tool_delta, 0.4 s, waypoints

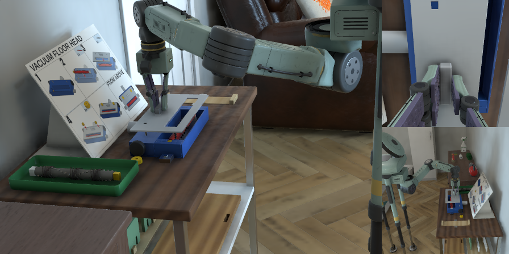R -130 583 1590, 0 100 0, 96 0 -27, 13. Base. Camera 696, -3 38 92, 100 8 0

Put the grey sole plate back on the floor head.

R539483524501501500487 B500500500
